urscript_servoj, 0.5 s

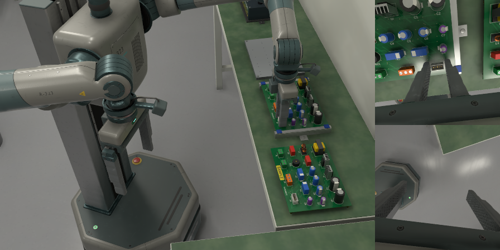R joints 7 123 10 116 128 -90 27, 386 -463 266, 0 0 -100, 0 -100 0, 128. L joints 101 18 -102 91 -79 82 -83, 624 38 38, 0 0 -100, 45 -89 0, 31. Torso joints 599. Base. Camera 805 -1031 1039, -32 65 -69, 93 37 -7
servoj([0.1256, 2.1533, 0.1825, 2.0330, 2.2279, -1.5707, 0.4791]) # right
rq_move(0) # right
servoj([1.7691, 0.3190, -1.7736, 1.5830, -1.3832, 1.4323, -1.4428]) # left
rq_move(193) # left
set_torso([0.599])
set_base([0.000, 0.000, 0.0000])

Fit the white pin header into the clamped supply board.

servoj([0.1269, 2.1523, 0.1814, 2.0346, 2.2269, -1.5703, 0.4798]) # right
servoj([1.8267, 0.3196, -1.7551, 1.5728, -1.3281, 1.4721, -1.4562]) # left
set_base([0.000, 0.000, -0.0004])
